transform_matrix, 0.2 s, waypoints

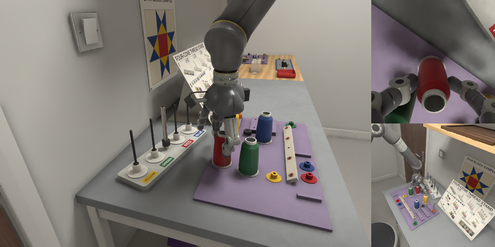R 618 -31 76, 2 -3 -100, 55 -83 4, 40, tips 0 -33 176, 30 108 170, 0 30 178, -30 107 170. Base. Camera 511 503 404, 33 -83 -44, -94 -35 -4
matrix: 0.833 0.553 0.023 0.618 0.554 -0.832 -0.031 -0.031 0.002 0.039 -0.999 0.076; gripper: 0.040; thumb: 0.000 -0.033 0.176; index: 0.030 0.108 0.170; middle: 0.000 0.030 0.178; ring: -0.030 0.107 0.170
base: 0.000 0.000 0.000

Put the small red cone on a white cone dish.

matrix: 0.833 0.553 0.021 0.619 0.554 -0.832 -0.037 -0.031 -0.003 0.043 -0.999 0.083; gripper: 0.026; thumb: 0.000 -0.019 0.172; index: 0.030 0.100 0.175; middle: 0.000 0.009 0.172; ring: -0.030 0.099 0.175
